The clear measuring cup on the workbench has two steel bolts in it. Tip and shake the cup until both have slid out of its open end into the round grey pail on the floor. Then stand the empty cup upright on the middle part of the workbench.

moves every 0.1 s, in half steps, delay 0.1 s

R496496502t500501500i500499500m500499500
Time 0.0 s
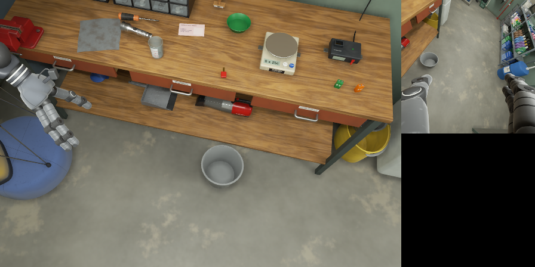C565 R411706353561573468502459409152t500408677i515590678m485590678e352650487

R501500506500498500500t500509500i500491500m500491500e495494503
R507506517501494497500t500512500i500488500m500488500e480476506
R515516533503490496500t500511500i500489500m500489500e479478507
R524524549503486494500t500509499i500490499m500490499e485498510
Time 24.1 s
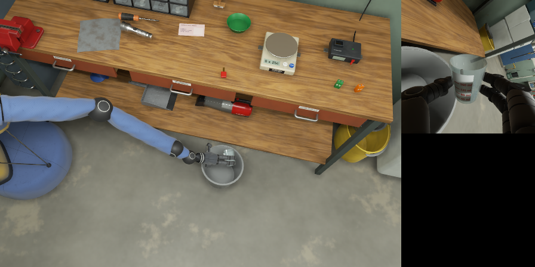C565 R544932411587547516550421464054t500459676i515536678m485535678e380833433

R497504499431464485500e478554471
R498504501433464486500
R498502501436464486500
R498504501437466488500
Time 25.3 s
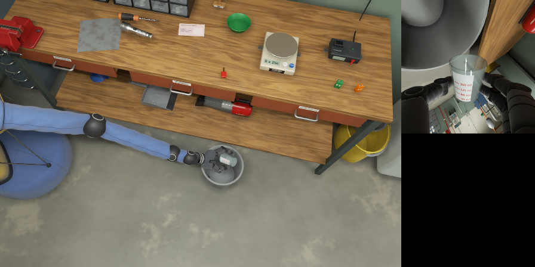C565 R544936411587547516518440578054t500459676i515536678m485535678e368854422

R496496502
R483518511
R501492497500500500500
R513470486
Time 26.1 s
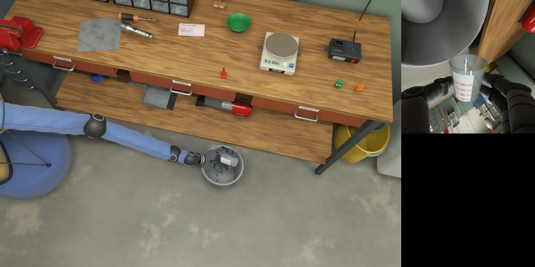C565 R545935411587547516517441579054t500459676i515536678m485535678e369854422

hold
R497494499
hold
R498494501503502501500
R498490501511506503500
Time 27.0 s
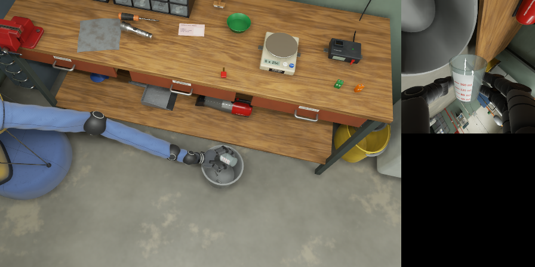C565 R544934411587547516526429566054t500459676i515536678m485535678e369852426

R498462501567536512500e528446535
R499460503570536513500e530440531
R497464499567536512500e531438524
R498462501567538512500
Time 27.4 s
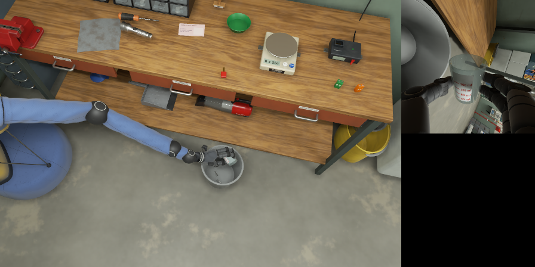C565 R544927411587546516544412518054t500459676i515536678m485535678e373841436

R498462501568538514500
R499462498567536514500
R499462498567536514500e537426501
R498460501568536514500e538420495
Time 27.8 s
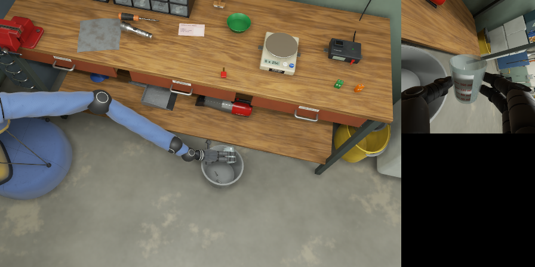C565 R544921411587546516549419468054t500459676i515536678m485535678e379826442

R498452501568536514500e537416494
R498438501569536515500e536408495
R500418500566532513500e536398492
R499398498556524511500e532394492
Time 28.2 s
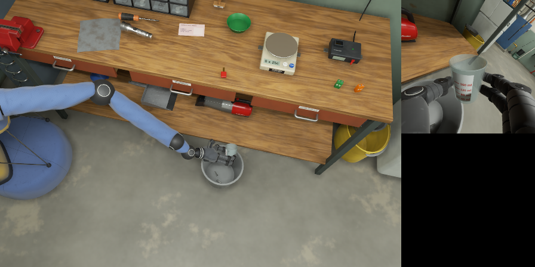C565 R544911411587546516537458417054t500459676i515536678m485535678e387806444

R500386496544516511500e522396495
R499382498529506507500e516410496
R499382498519500506500e512424496
R501384497511496503500e505436502
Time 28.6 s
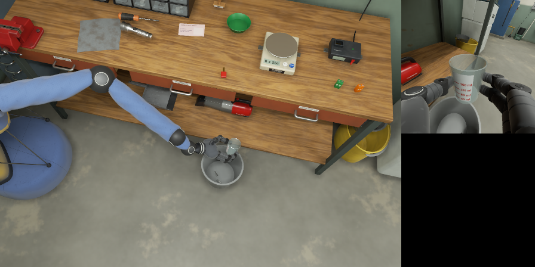C565 R544889411587545520527491404054t500459676i515536678m485535678e391783445

R501392497506494503500e504450503
R501402497505494502500e504458495
R500420496e503466494
R500440496502496499500
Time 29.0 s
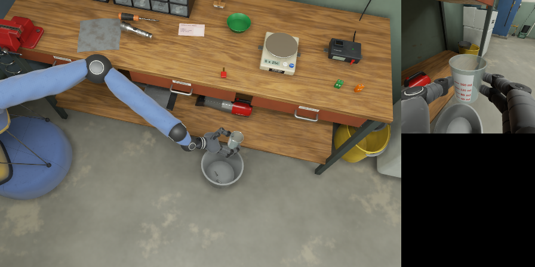C565 R544869411585546525529498404054t500459676i515536678m485535678e391768447

R500460500
R497482499
R498490501500500500500
hold
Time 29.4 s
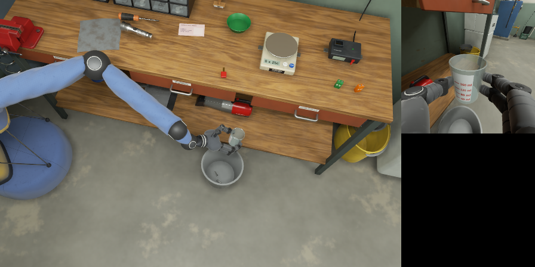C565 R544859411585545528531500405054t500459676i515536678m485535678e391764448

hold
hold
R498482501500498500500
R498464501500496500500
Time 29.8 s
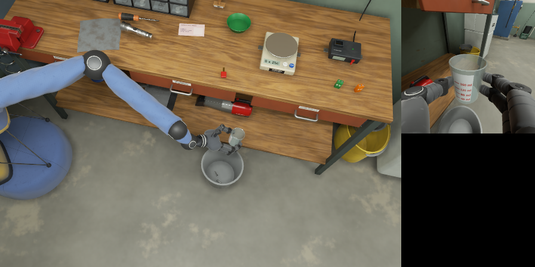C565 R544858411585545528531500405054t500459676i515536678m485535678e391764448

R497440499501494497500e503482489
R497420499501494497500e506472490
R499404498501492497500e502470490
R500392500501490497500e502468487
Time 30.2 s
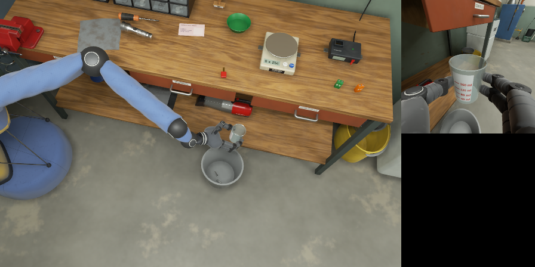C565 R544845411584544531535500406054t500459676i515536678m485535678e391758448

R500386500501490497500e503464485
R498386501504490498500e503462480
R497386499503490496500e506462477
R497388499501490497500e505462475
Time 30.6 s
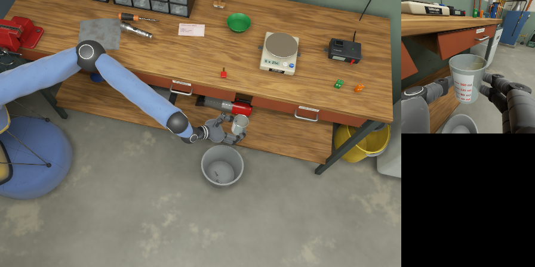C565 R544822411583542537541500409054t500459676i515536678m485535678e390748447

R496388505501488497500e506464472
R492386511503488496500e503464476
R483390518503488496500e501464484
R475396529503486496500e498464488
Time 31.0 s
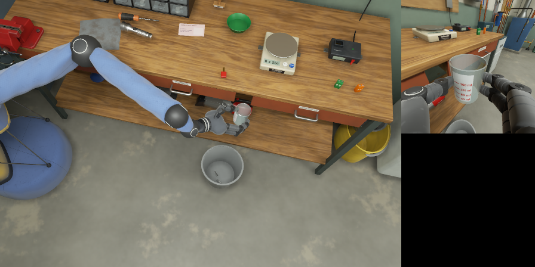C565 R543799412581539544548500412054t500459676i515536678m485535678e389738445

R466404543503484496500
R458414556503484496500
R449432570503484496500
R441448577504484498500e479480529
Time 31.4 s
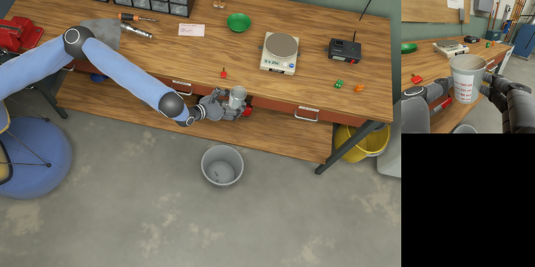C565 R537782420577537551555500417054t500459676i515536678m485535678e386730447

R437466581504484498500e478486535
R434476585504484498500e475496543
R433488588504486498500e473502548
R431498588504486498500e469482539
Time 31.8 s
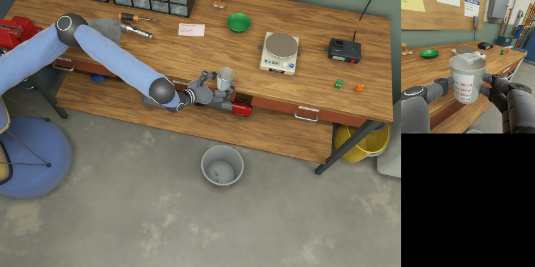C565 R522774440572534560564500423054t500459676i515536678m485535678e379725458

R433502588502486499500e466448521
R431500588502486499500e463422504
R431500588502486499500e462414493
R431502588502486499500e463416486
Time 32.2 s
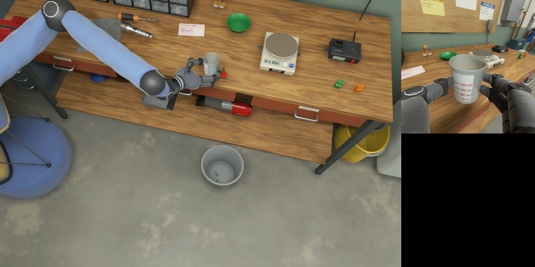C565 R509774458567532567570500429054t500459676i515536678m485535678e370714465

R430500589500486500500e465436494
R431500588501486502500e468470517
R431502588501486502500e469476519
R433504588502486499500e472472511
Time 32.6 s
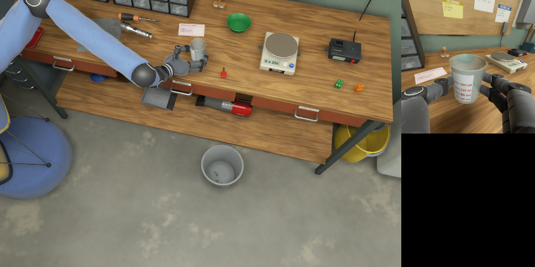C565 R496775475562530572576500435054t500459676i515536678m485535678e360700467

R437514578502488499500e477488517
R444532573500490500500e485514531
R459548556500492500500e497528529
R471554536
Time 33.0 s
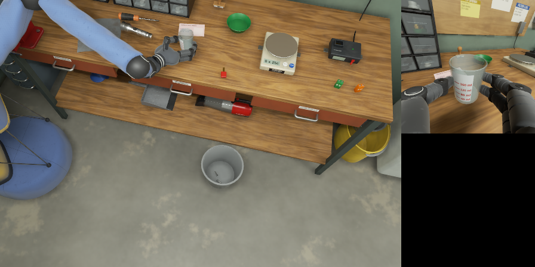C565 R482780494556529578581500441054t500459676i515536678m485535678e353696472

R483544518
R490530510
R493522504
R493518504
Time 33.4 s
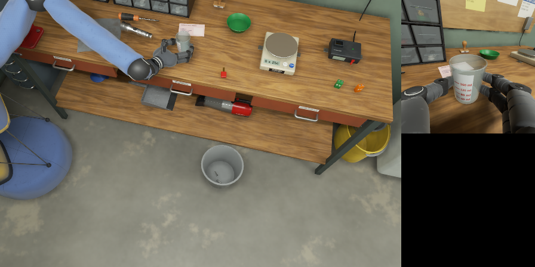C565 R479789497555529578582500442054t500459676i515536678m485535678e353701476

R495508503
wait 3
R498500501500500500500t500507499i500494499m500495499
Rt500501500i500499500m500500501
Rt500498500i500502500m500502500
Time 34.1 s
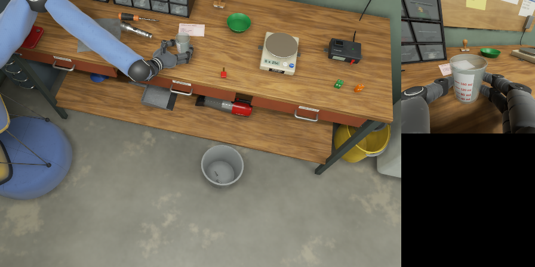C565 R479791498555529578582500443054t500459676i515537678m485535678e354703476

Rt500497500i500503500m500503500
Rt500496500i500504500m500504500
Rt500492500i500509500m500510500
Rt500485500i500516500m500517500
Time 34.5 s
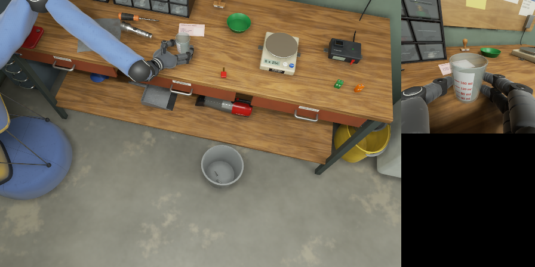C565 R479792498555529578582500443059t500456676i515539678m485538678e354703476

Rt500479500i500523500m500524500
Rt500480500i500522500m500522500
Rt500488500
hold
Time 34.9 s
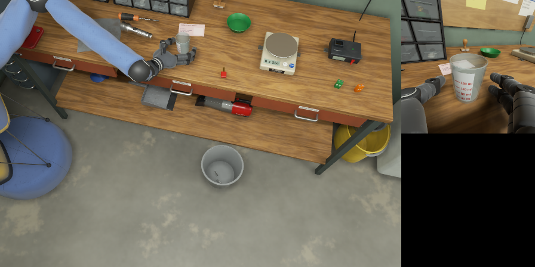C565 R479792498555529578582500443096t500439677i515558679m485557679e354703476

hold
hold
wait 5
R494494497
R490490490
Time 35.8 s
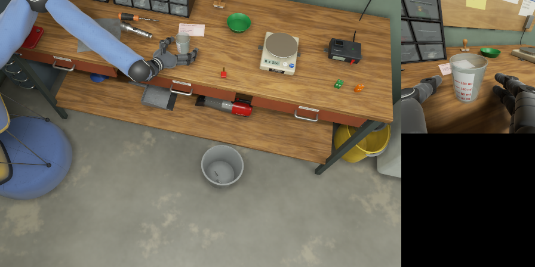C565 R479792498555529578582500443114t500431677i515568678m485567678e354703476

R483482482e505482479
R480478475e508460460
R472470465e506452452
R464462453e504440439
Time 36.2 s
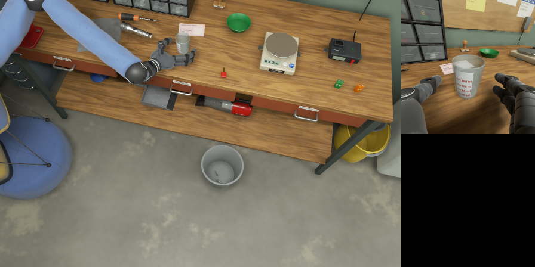C565 R476789494555529578582500442114t500431677i515568678m485567678e354697472

R458456446e500436432
R454450438e499428421
R456454442e498434420
R462458450e497446429
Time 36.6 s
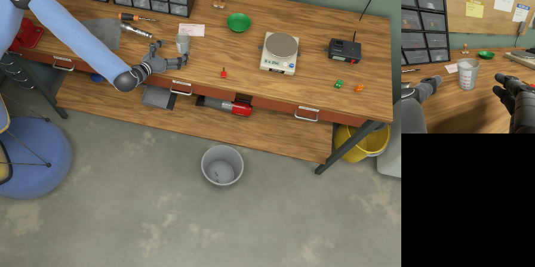C565 R469782485556528578581500442114t500431677i515568678m485567678e352683459

R471470463e498458437
R480478475e500468445
R487484484e504482461
R493492495
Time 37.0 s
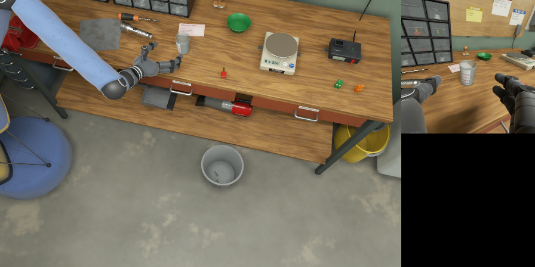C565 R462775474556528578581500442114t500431677i515568678m485567678e350671446

R496494500
hold
hold
hold
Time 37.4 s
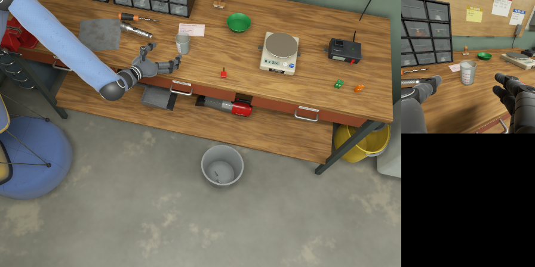C565 R461774473555529578582500442114t500431677i515568678m485567678e349670444

hold
hold
hold
hold
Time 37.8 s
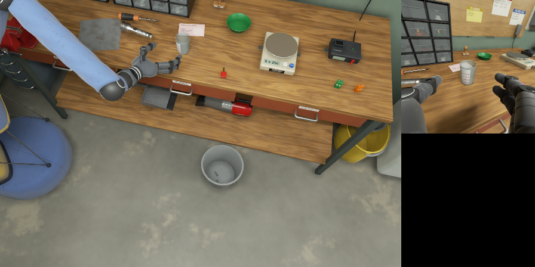C565 R461774473555529578582500442114t500431677i515568678m485567678e349670444

hold
hold
hold
hold
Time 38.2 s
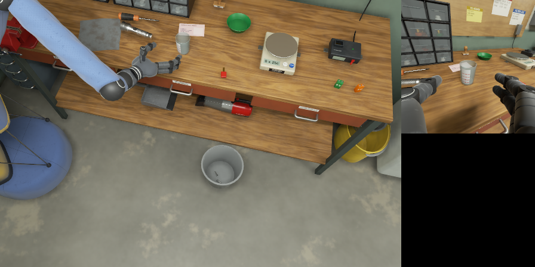C565 R461774473555529578582500442114t500431677i515568678m485567678e349670444

done
